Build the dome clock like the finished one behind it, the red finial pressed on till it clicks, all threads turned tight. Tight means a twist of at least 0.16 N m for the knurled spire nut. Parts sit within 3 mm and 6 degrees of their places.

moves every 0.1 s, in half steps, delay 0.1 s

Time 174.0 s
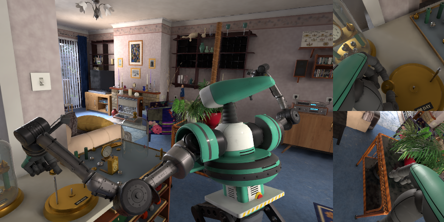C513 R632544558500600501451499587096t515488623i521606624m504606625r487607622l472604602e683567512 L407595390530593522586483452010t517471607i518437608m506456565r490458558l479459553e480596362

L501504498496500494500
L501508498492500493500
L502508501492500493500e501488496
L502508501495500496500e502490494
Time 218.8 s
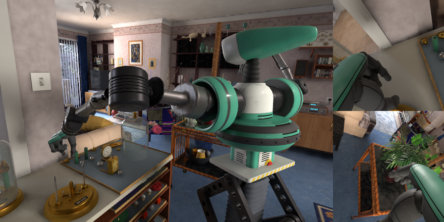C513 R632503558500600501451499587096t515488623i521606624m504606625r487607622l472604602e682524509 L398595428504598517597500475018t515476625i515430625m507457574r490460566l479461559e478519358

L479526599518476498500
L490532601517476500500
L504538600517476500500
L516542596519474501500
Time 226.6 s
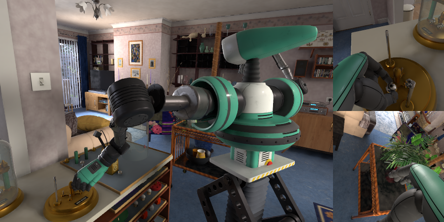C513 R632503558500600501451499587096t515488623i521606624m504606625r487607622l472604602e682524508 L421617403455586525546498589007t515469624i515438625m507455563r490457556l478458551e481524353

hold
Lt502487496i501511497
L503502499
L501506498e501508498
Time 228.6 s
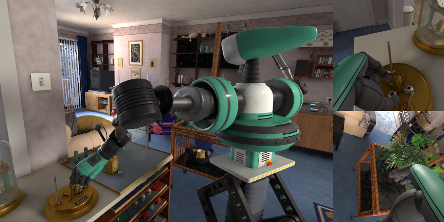C513 R632503558500600501451499587096t515488623i521606624m504606625r487607622l472604602e682524509 L422607403455586525546498589017t515475624i515430626m506457572r490460564l478461557e486523348

L483416532500508500500m500500502l500500502
L470442559500516500500
L458482580500518500500
L452514589500516500500
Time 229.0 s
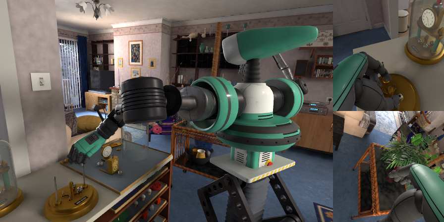C513 R632503558500600501451499587096t515488623i521606624m504606625r487607622l472604602e682524509 L418590409457586528552498585018t515476624i515429626m506457574r490460566l478461560e488522346

L455534592500516500500
L459542589499518502500
L461544588499518502500
L462548586500516500500
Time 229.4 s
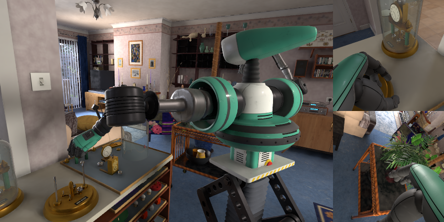C513 R631503558500600501451499587096t515488623i521606624m504606625r487607622l472604602e682524509 L408595429461586533562498578018t515476624i515429626m506457574r490460566l478461560e475528359

L464550587500516500500
L465552585501516503500
L467554584501516503500
L468556582500514500500e478532577
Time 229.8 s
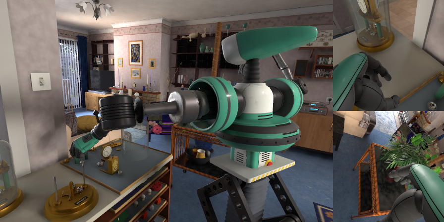C513 R632503558500600501451499587096t515488623i521606624m504606625r487607622l472604602e682524509 L400606448465586537572499570018t515476624i515429626m506457574r490460566l478461560e467536375

L469554578499514502500
L473546569499512502500
L483540549500510500500
L490524531
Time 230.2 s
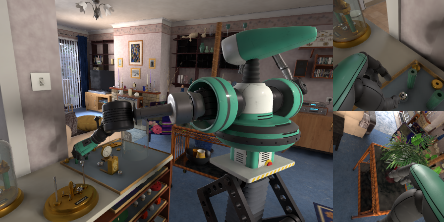C513 R632503558500600501451499587096t515488623i521606624m504606625r487607622l472604602e682524509 L394618465469586540578499562018t515476624i515429626m506457574r490460566l478461560e463544391

L496510511501502503500
hold
L499502497
hold
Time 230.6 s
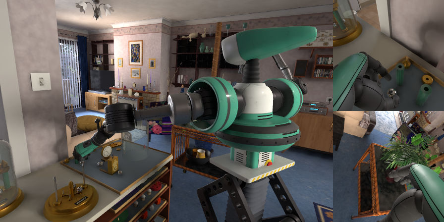C513 R632503558500600501451499587096t515488623i521606624m504606625r487607622l472604602e682524509 L392621469470586541580499560018t515476624i515429626m506457574r490460566l478461560e463546396

L500500500
L500504500
L500516500
L501526498
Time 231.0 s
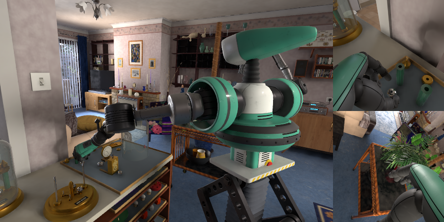C513 R632503558500600501451499587096t515488623i521606624m504606625r487607622l472604602e682524509 L392621469470586541580499560018t515476624i515429626m506457574r490460566l478461560e463546396

L500528500
L502524501t500496500i500506500
L500518500t500495500
L500510500t500495500i500506500
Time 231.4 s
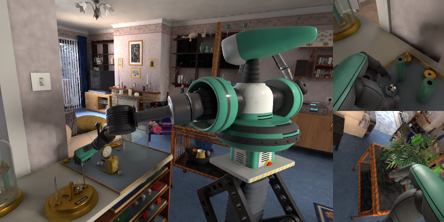C513 R632503558500600501451499587096t515488623i521606624m504606625r487607622l472604602e682524509 L392627469470586541580499560017t515475624i515431626m506457574r490460566l478461560e463548398

Lt500496500i500506500
Lt500496500i500507500
Lt500501500i500503499
Lt500496499i501505498l500500499
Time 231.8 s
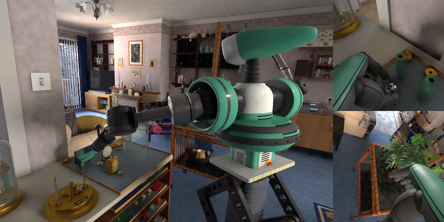C513 R632503558500600501451499587096t515488623i521606624m504606625r487607622l472604602e682524509 L392628469470586541580499560009t515471625i515437626m506457574r490460566l478461560e463549398

Lt501490497i502509497m500500497r500500497l501500497
Lt501486496i501510497
L500496500t501488497i501510497m500500497r500500497l501499497
L500488500t501488497i501511497m500500497r500500497l501500497
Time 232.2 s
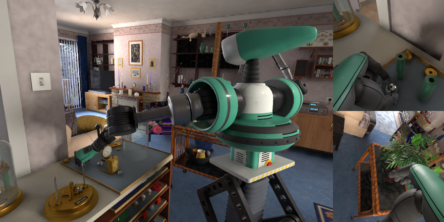C513 R632503558500600501451499587096t515488623i521606624m504606625r487607622l472604602e682524509 L392629469470586541580499560008t515470624i516439625m506457572r490460564l479461557e463549398

L500476500m500500497l500500498
L500462500i502512496m500500497r500500497l500500498
L501448498
L501438498m500500497r500499497l500499498
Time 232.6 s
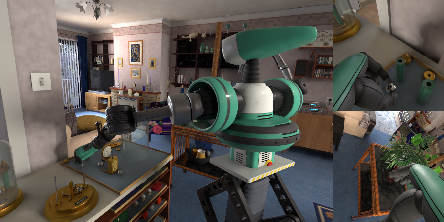C513 R632503558500600501451499587096t515488623i521606624m504606625r487607622l472604602e682524509 L392624469470586541580499560007t515470624i515439626m506456568r490460560l479460555e463547397

L500438500
L500448500t502489497m500500497l500499498
L500464500m500500497r500499499
L500482500
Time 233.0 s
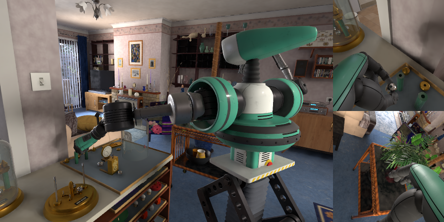C513 R632503558500600501451499587096t515488623i521606624m504606625r487607622l472604602e682524509 L392611469470586541580499560008t515470624i515439625m507456565r490459558l478459552e463543392

hold
Lt501488497i502511497m500499499r499499499l500499499
hold
L505492498
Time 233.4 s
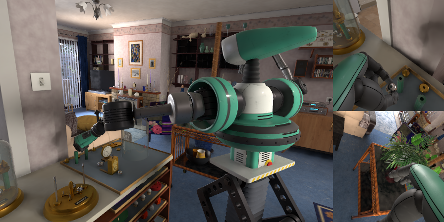C513 R632503558500600501451499587096t515488623i521606624m504606625r487607622l472604602e682524509 L392609469470586541580499560008t515470624i516439625m507456563r490458557l478459551e463543391

L514476491
L530460479
L552452465
L569448454
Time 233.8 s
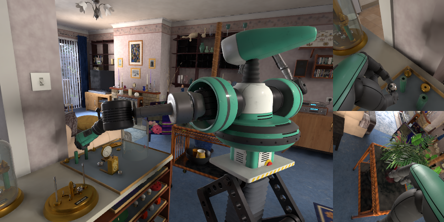C513 R632503558500600501451499587096t515488623i521606624m504606625r487607622l472604602e682524509 L396605467470586541580499560008t515470624i516439626m507455562r490458556l478458551e463541387

L578448449
L580454443499500497500
L577460434499496497500
L570464424498494499500
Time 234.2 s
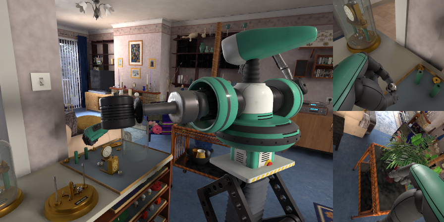C513 R632503558500600501451499587096t515488623i521606624m504606625r487607622l472604602e682524509 L412594456470586541580499560008t515470624i516439626m507455562r490458556l478458551e468534372

L559470414500490500500e548474422
L545476406501486498500
L529484399501484498500
L512496393498486499500
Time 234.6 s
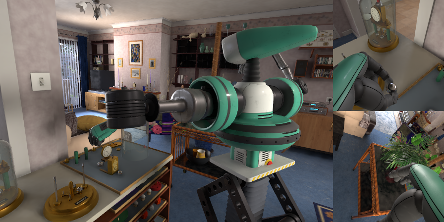C513 R632503558500600501451499587096t515488623i521606624m504606625r487607622l472604602e683524508 L425587438467586539575499566008t515470624i516439626m507455562r490458556l478458551e478528355

L492504394498488499500
L478514397
L468526400498504499500
L464536406498514499500
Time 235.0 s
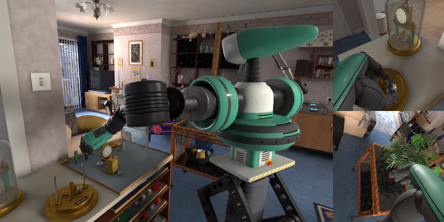C513 R632503558500600501451499587096t515488623i521606624m504606625r487607622l472604602e683524508 L425588415464586536570499572008t515470624i516439626m507455562r490458556l478458551e493522343

L465548420498522499500
L469552436500526500500e532496485
L480546458500522500500
L489540474499514502500
